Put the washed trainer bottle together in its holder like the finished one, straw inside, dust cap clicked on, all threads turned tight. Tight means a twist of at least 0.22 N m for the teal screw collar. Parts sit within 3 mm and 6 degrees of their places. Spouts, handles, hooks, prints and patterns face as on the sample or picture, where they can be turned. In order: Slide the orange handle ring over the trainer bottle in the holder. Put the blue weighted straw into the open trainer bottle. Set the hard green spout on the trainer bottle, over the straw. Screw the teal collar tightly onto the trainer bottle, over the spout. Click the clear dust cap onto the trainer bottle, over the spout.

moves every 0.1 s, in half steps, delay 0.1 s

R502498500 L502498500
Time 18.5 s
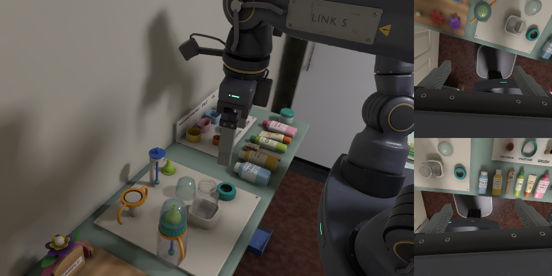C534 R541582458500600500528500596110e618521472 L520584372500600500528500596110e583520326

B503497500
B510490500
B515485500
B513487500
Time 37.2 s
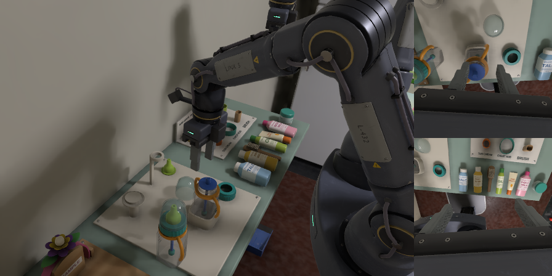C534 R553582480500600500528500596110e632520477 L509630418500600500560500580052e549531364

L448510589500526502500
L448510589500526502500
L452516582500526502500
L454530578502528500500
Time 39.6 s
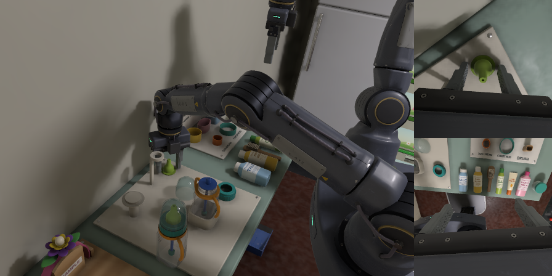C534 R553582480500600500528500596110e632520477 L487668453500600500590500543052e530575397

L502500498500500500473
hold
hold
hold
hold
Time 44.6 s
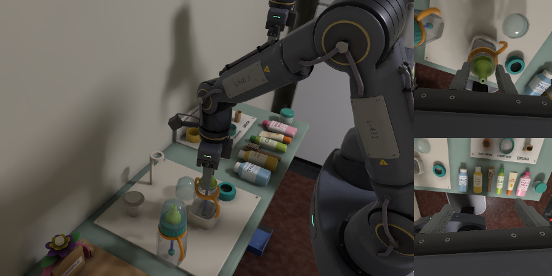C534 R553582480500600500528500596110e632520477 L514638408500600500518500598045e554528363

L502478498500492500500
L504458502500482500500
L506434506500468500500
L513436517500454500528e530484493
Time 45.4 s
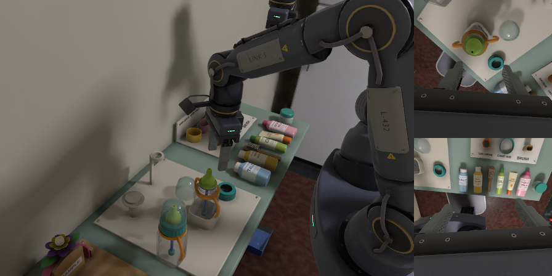C534 R553582480500600500528500596110e632520477 L520627416500600500466500594073e562524364

L543578560500436500500
L539582552500440500500
L528578539500448500500
L519576525500456500500
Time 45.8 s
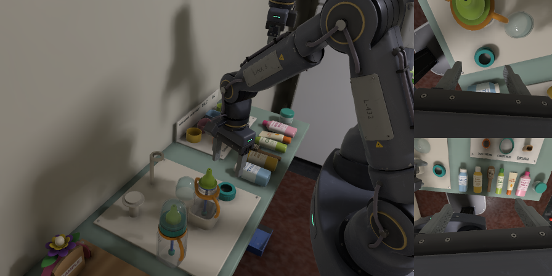C534 R553582480500600500528500596110e631520477 L528643428500600499429501570073e562529382

L513574515502464502500
L506562508502472502500
L504546504502480500500
L502528500500488500500
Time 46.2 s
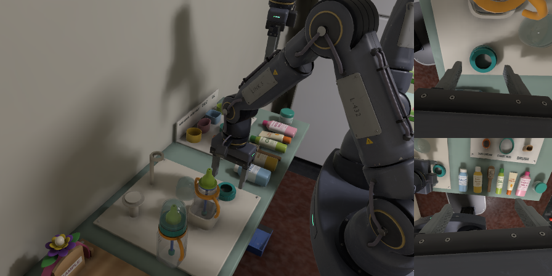C534 R553582480500600500528500596110e632520477 L530658432500600500414500550073e561536394

hold
L502500498
hold
hold
L500506498
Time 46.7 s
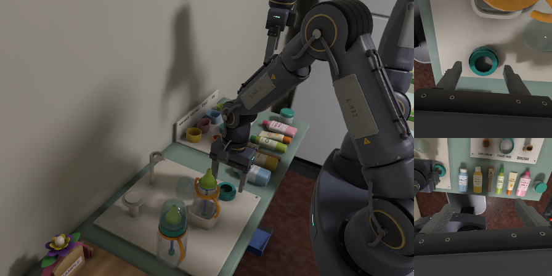C534 R553582480500600500528500596110e632520477 L530660432500600500412500547073e560538397

L500514498
L500524498
L500530498
L502526498
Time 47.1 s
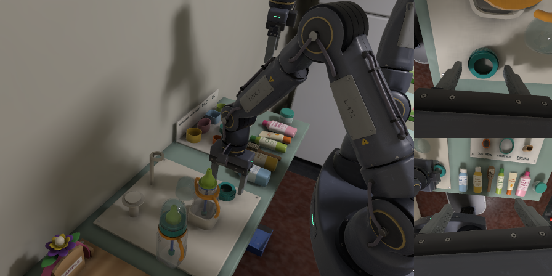C534 R553582480500600500528500596110e632520477 L530664432500600499412500547073e559540398

L502518498
L502508498
hold
hold
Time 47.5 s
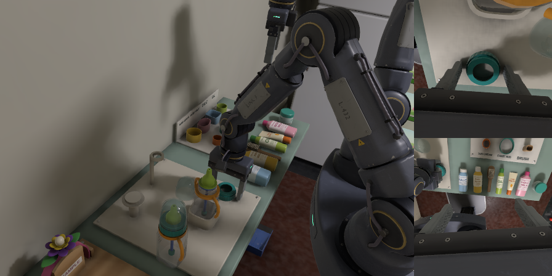C534 R553582480500600500528500596110e632520477 L530668432500600500412500547073e558543400

L502498498500500500476
hold
L500500500
hold
hold
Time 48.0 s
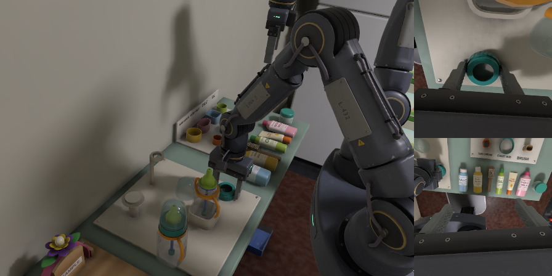C534 R553582480500600500528500596110e632520477 L530668432500600499412500547058e558543400

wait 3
L502488498502498500500
L502472496502492500500
L500444496500484500500
L498422494500476500500
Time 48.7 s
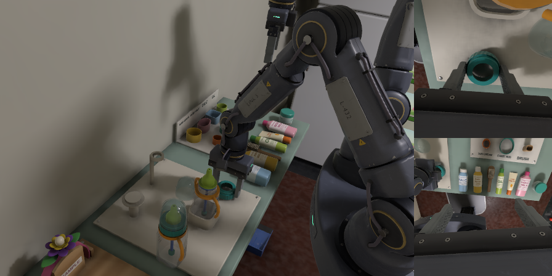C534 R553582480500600500528500596110e632520477 L530665432500600500411500545058e558541399

L493408486500468500500
L487402475500460500500e534454450
L480404465498456500500e531458446
L476408459498454500500e530464451
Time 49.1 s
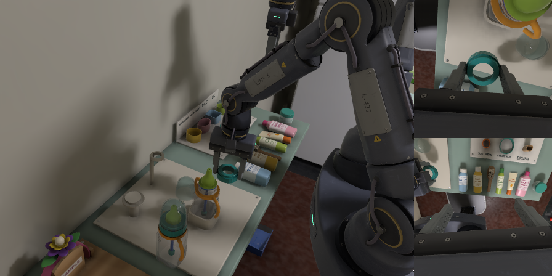C534 R553582480500600500528500596110e632520477 L528647429500600500403500523058e566531390

L470410451500450500500
L467416445500450500500
L465424444500448500500
L467434445500446500500
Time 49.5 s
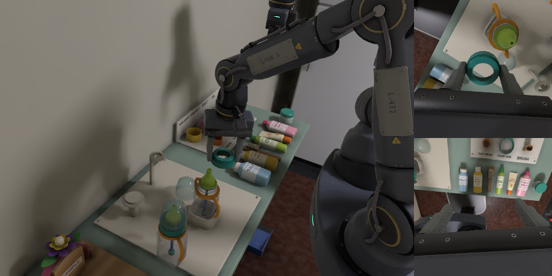C534 R553582480500600500528500596110e632520477 L522628419500600500401500488058e572524379

L472468451498446500500
L476504459498446500500
L485540475500456500500
L493558486500468500500
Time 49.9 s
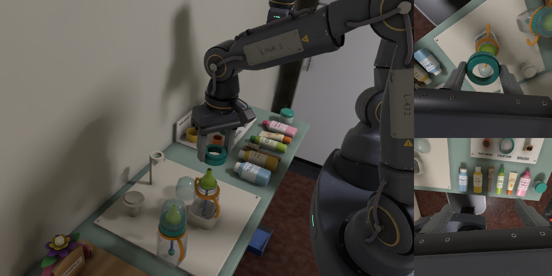C534 R553582480500600500528500596110e631520477 L516621409500600500414500450058e574522376

L500554494500478502500
L502536498500488502500
L502516498500496500500
L502504498
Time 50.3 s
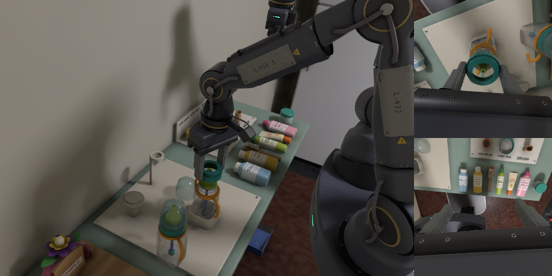C534 R553582480500600500528500596110e632520477 L515631408500600500424500435058e571525381

hold
hold
L500510500
L500520500
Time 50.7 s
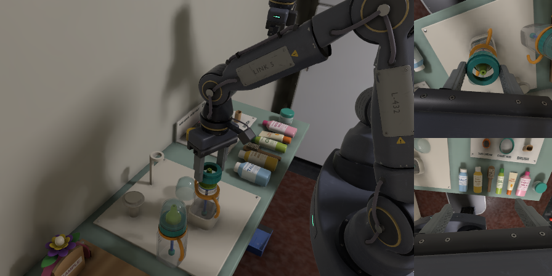C534 R553582480500600500528500596110e632520477 L515632408500600500424500435058e570525381

L502526498
L502522498
L502520498
L500514500
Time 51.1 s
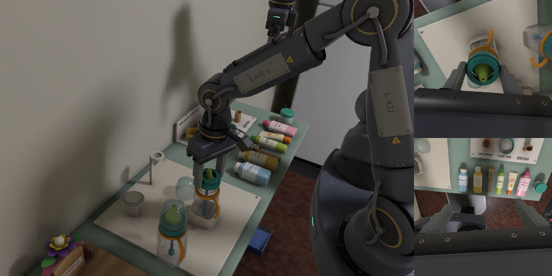C534 R553582480500600500528500596110e632520477 L515637408500600499424500435058e568527383

hold
L502502498
hold
hold
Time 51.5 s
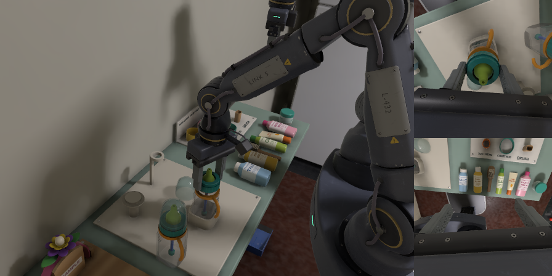C534 R553582480500600500528500596110e632520477 L515639408500600500424500435058e567528384

L500502500
L500506500500504500500
L502506498500524500500
L502502498500548502500
L502502498502576500500
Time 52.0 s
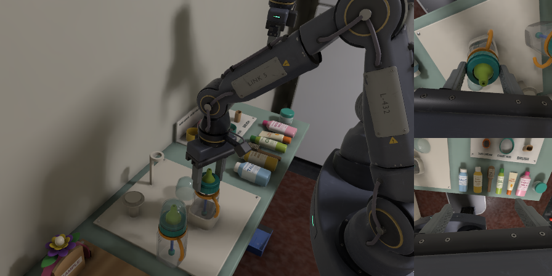C534 R553582480500600500528500596110e632520477 L514640408500600499420500441058e566528384

L502502498500598500500
L502502498500608500500
L502500498500608500500
L502500498502606500500
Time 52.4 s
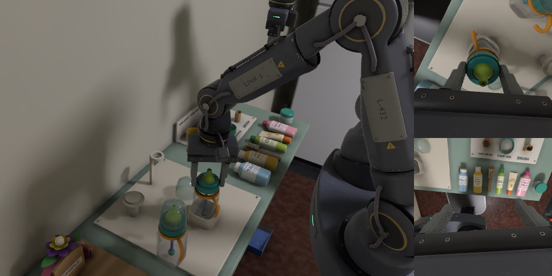C534 R553582480500600500528500596110e631520477 L514640408500600499400500501058e562527378

L502500498502606500500
L502500498500608500500
L502500498500608500500
L502500500502608500500
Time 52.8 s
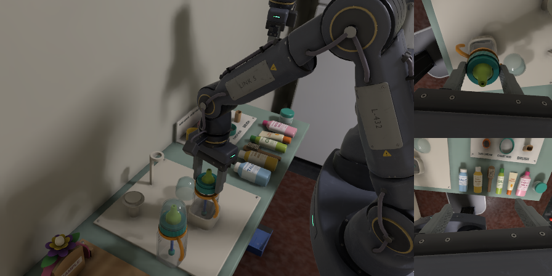C534 R553582480500600500528500596110e632520477 L515640408500600500430500571058e558528371

L502500498502606500500
L502500500500608500500
L502500500500608500500
L502500500500606500500
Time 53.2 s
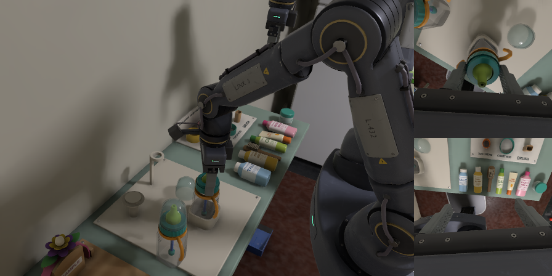C534 R553582480500600500528500596110e632520477 L515640408500600500502500600058e553529364

L502500498502606500500
L502500498502608498500
L502500500500608500500
L502500500500608500500
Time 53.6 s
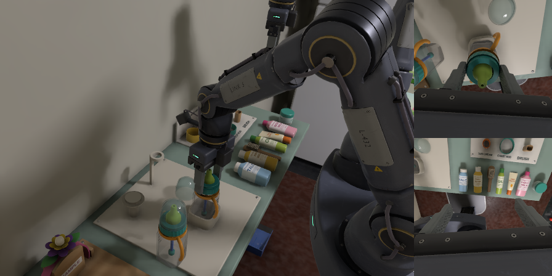C534 R553582480500600500528500596110e632520477 L515640408500600500572500570058e549531358

L502500500500606498500
L502500500500606498500
L502500500502606500500
L502500500502606500500e475520473
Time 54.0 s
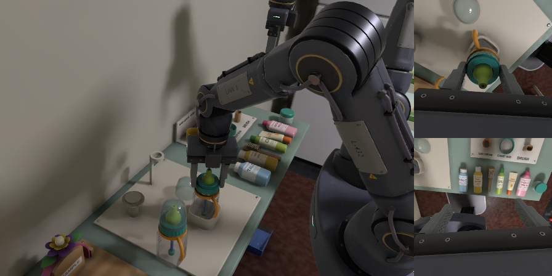C534 R553582480500600500528500596110e632520477 L514641408500600500600500498058e545534354

L502500500500606500500
L502500500500606500500
L502500500500606500500
L502500498500608500500
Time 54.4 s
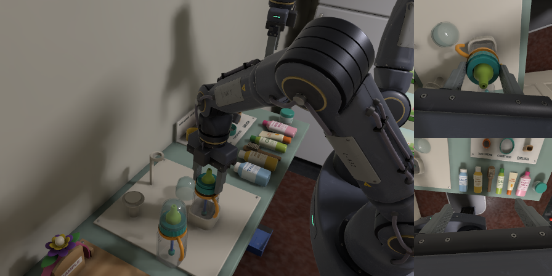C534 R553582480500600500528500596110e632520477 L514641408500600500570500428058e540538349

L502500498502608498500
L502500498500608498500
L502500500500606500500
L502500500500606500500
